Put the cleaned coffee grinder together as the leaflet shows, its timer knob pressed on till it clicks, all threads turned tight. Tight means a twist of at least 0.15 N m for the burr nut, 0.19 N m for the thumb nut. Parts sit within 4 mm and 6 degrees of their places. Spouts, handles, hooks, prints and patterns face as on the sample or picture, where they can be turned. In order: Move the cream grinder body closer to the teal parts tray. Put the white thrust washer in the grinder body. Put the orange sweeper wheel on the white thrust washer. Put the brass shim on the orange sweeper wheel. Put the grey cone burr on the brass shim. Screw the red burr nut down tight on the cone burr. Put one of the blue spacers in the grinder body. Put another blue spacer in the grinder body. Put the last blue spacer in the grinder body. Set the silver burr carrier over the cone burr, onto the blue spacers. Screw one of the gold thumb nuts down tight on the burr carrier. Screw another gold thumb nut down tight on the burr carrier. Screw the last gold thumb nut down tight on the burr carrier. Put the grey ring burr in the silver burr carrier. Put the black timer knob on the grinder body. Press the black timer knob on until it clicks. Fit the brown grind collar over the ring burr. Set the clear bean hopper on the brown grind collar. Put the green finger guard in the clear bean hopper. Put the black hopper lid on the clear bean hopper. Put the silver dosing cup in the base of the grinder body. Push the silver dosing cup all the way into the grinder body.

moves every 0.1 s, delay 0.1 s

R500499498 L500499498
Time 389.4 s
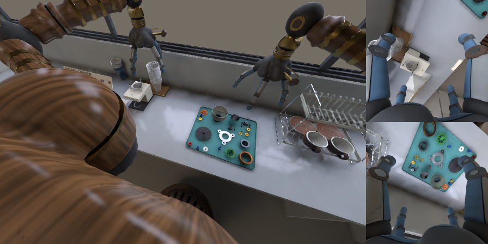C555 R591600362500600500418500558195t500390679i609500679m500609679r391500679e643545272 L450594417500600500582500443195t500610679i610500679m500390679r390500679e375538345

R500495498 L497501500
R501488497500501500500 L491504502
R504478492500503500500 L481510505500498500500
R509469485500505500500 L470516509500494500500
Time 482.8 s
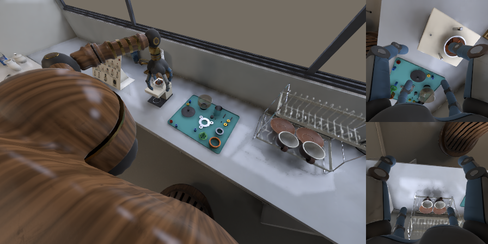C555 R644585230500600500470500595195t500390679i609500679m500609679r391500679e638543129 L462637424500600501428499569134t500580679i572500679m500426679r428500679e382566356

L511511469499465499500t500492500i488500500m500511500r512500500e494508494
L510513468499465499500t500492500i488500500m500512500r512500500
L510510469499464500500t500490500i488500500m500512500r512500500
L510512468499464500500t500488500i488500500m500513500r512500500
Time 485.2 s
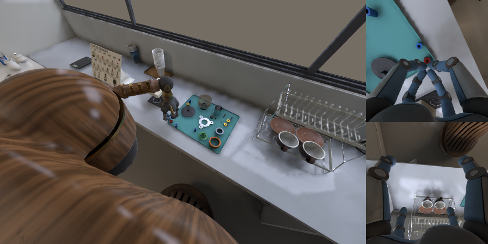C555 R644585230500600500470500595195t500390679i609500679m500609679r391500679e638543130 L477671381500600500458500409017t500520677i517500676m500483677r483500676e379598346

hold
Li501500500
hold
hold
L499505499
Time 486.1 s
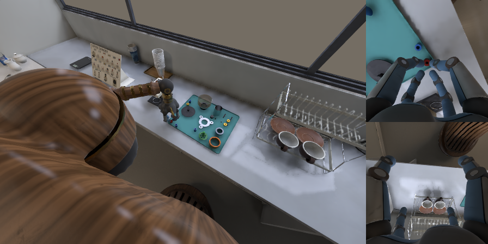C555 R644585230500600500470500595195t500390679i609500679m500609679r391500679e638543130 L477678381500600500458500409026t500523679i523500679m500477679r478500679e380601344

L500511499
L500508499
L500506500e502500502
L503503501
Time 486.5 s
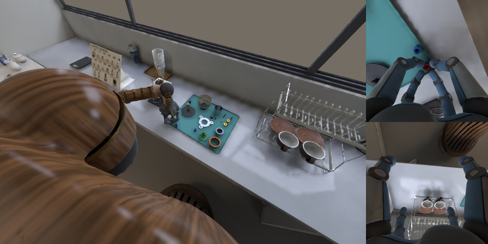C555 R644585230500600500470500595195t500390679i609500679m500609679r391500679e638543130 L477682381500600500458500409026t500523679i523500679m500477679r478500679e381603344

L506500502
L509499503
L510499504
L510500503
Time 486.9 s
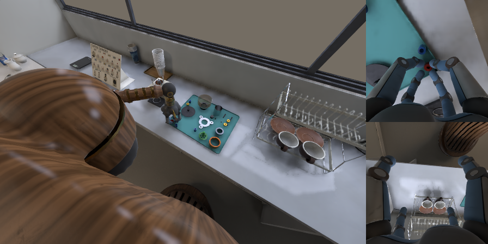C555 R644585230500600500470500595195t500390679i609500679m500609679r391500679e638543130 L481682383500600500458500409026t500523679i523500679m500477679r477500679e384604347

L508500502
L503500501
L499501499
L496503498
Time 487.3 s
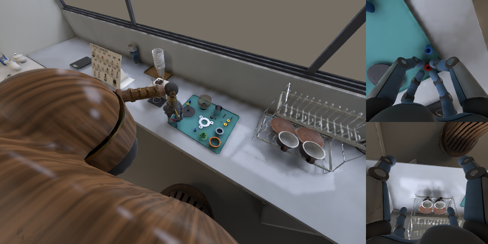C555 R644585230500600500470500595195t500390679i609500679m500609679r391500679e638543130 L483683383500600500458500409026t500523679i523500679m500477679r477500679e385604348

L495505498
hold
L499501499
Lt500497500i498500500m500503500r503500500
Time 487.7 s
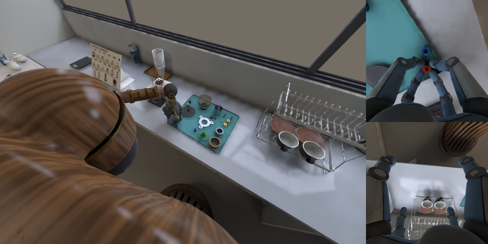C555 R644585230500600500470500595195t500390679i609500679m500609679r391500679e638543130 L482684383500600500458500409026t500523679i523500679m500477679r477500679e385605347

Lt500494500i495500500m500505500r506500500
Lm500506500
Lt500498499i499500499m500502499r502500499
Lt500494496i492500495m500509495r508500495
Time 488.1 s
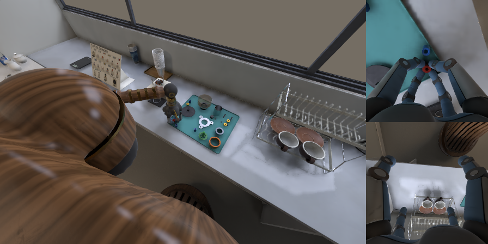C555 R644585230500600500470500595195t500390679i609500679m500609679r391500679e638543130 L482684383500600500458500409021t500520680i521500680m500479680r480500680e385605347

L499500499t500490494i486500492m500515491r515500491
Lt500487493i482500490m500519489r518500489
hold
Li483499491m499518490r517501491
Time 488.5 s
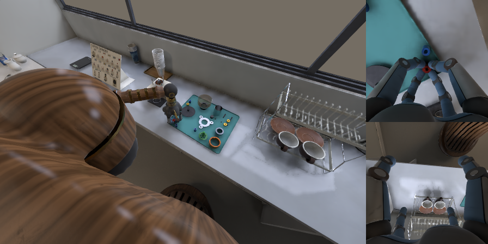C555 R644585230500600500470500595195t500390679i609500679m500609679r391500679e638543130 L482684383500600500458500409019t500519679i520501678m501481679r482499678e385605347

L499496499r516501491
L499493499
L499490500
L500487500
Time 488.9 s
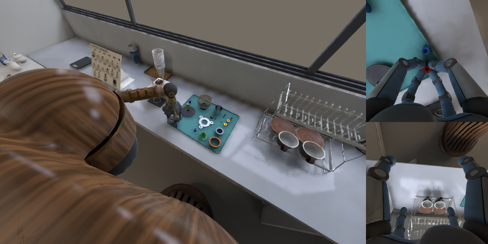C555 R644585230500600500470500595195t500390679i609500679m500609679r391500679e638543130 L482682383500600500458500409019t500519679i520500678m501481679r481500678e384604347

L500486499
L499487499
L499492499
hold
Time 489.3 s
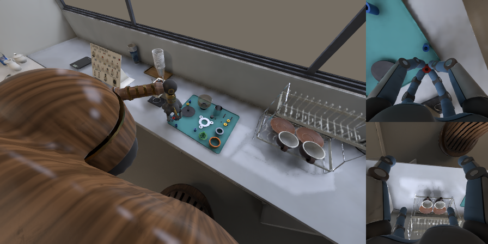C555 R644585230500600500470500595195t500390679i609500679m500609679r391500679e638543130 L482677383500600500458500409019t500519679i520500678m501481679r481500678e384602348

hold
L499493501
L499485501500497500500e500491505
L497477504500489500500
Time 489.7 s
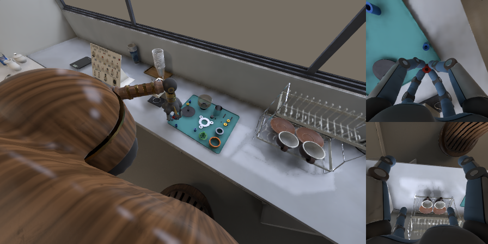C555 R644585230500600500470500595195t500390679i609500679m500609679r391500679e638543130 L482674383500600500460500408019t500519679i520500678m501481679r481500678e384600349

L495471508500479500500
L492467515500471500500
L490467521500466500500e501494504
L488470527500464500500e502493505
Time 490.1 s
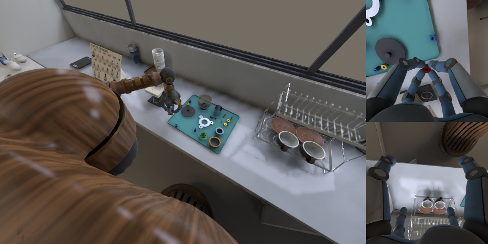C555 R644585230500600500470500595195t500390679i609500679m500609679r391500679e638543130 L479660390500600500500500400019t500519679i520500678m501481679r481500678e383598350

L486472530500464500500e504494506
L485476532500464500500e501486507
L485478533500464500500i483498491m498518490r516502492e499473510
L484479534501464500500e502478510
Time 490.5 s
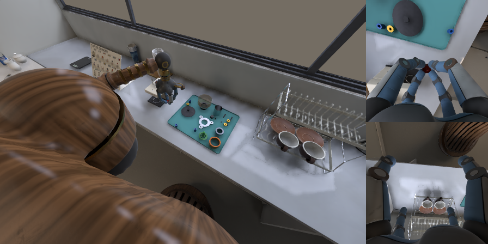C555 R644585230500600500470500595195t500390679i609500679m500609679r391500679e638543129 L473649404500600499554499416019t500519679i520500678m500481679r481500678e383591352

L484481534501464500500e504488508
L484482534500464500500e506492508
L484481535500464500500i484500491m500518490r517500490e507488510
L484482535501464501500e504473511
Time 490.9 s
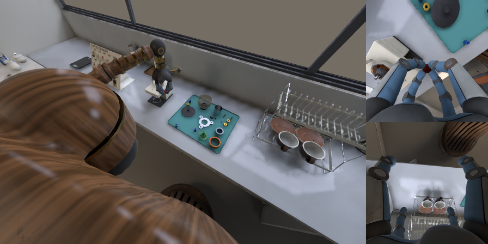C555 R644585230500600500470500595195t500390679i609500679m500609679r391500679e638543129 L466641420501600499591499458019t500519679i519499678m499481679r481501679e385585356

L484482535501464501500e505473511
L484482535501464500500e509483511
L483483535501464500500
L483486536501466500500
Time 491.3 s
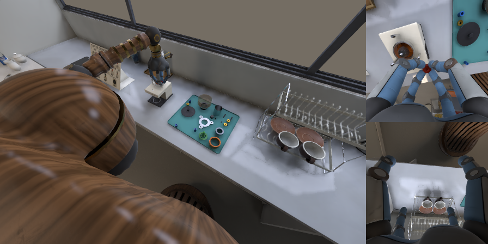C555 R644585230500600500470500595195t500390679i609500679m500609679r391500679e638543129 L459633436500600499599500513019t500519679i519500678m500481679r481500679e389577361

L484491535501470500500
L487500529501481501500e513495510
L490507522501492501500
L494509512
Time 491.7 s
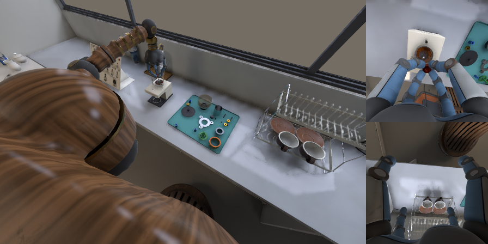C555 R644585229500600500470500595195t500390679i609500679m500609679r391500679e638543129 L453633450500600499590500543019t500519679i519500678m500481679r481500679e394575365

L497508503
L499504499
L500501498501500500500
hold
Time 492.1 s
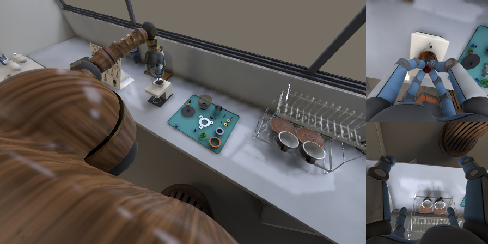C555 R644585229500600500470500595195t500390679i609500679m500609679r391500679e638543129 L453635451500600500590500543019t500519679i519500678m500481679r481500679e395577365

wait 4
L500499498
hold
hold
L500499499500499500500t500487493i485501492m501518490r517499491
L500500499500493500500
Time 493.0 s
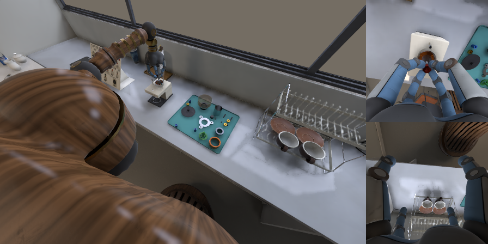C555 R644585229500600500470500595195t500390679i609500679m500609679r391500679e638543129 L453635451500600500590500543019t500519679i519500678m500481679r481500679e395577365

L499501498500488500500
L499502498500490500500
L499503499500495500500i484499491m499518490r516501491
L500504499
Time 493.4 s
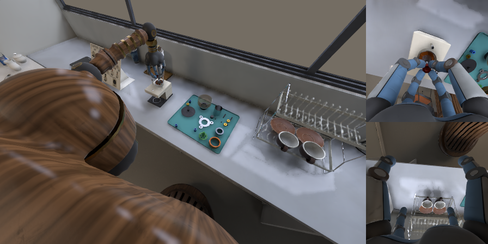C555 R644585229500600500470500595195t500390679i609500679m500609679r391500679e638543129 L453636451500600500584500555018t500519679i520501678m501480679r481499679e395578365

L500504499
L500504499e501499501
L500504499
L499503499
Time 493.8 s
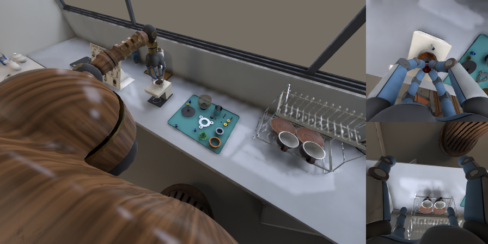C555 R644585229500600500470500595195t500390679i609500679m500609679r391500679e638543129 L453638451500600500583500555018t500519679i519500678m501480679r481500679e395578365

L499503499
L500504499
L500504498
hold
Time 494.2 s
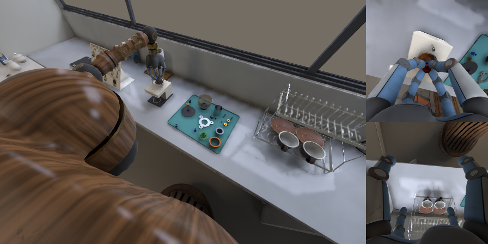C555 R644584229500600500470500595195t500390679i609500679m500609679r391500679e638543129 L453640451500600500583500555018t500518679i519500678m501480679r481500679e395579365

hold
L500502499500520500500t500487492i483499490m499519489r517501490e498484501
L500502499500540500500e498480502
L499502498500546500500
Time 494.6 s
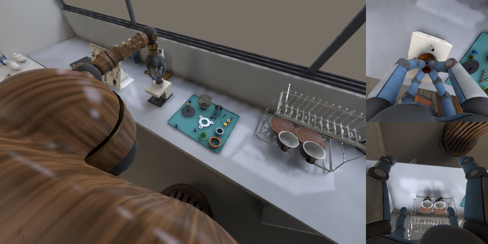C555 R644585230500600500470500595195t500390679i609500679m500609679r391500679e638543129 L453640451500600500593500537018t500518678i519500678m500480679r481500678e394575365

L500502499500547500500e500496500
L500502499500547500500
L500501498500547500500e501498501
L499501499500547500500
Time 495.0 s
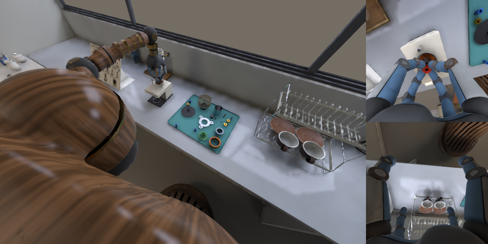C555 R644585230500600500470500595195t500390679i609500679m500609679r391500679e638543130 L453640451500600500594500467018t500518678i519499678m500480679r481500678e393573365

L499502499500547500500e501497501
L500502499500547500500
L500501499500548500500e502498502
L500501499499548500500
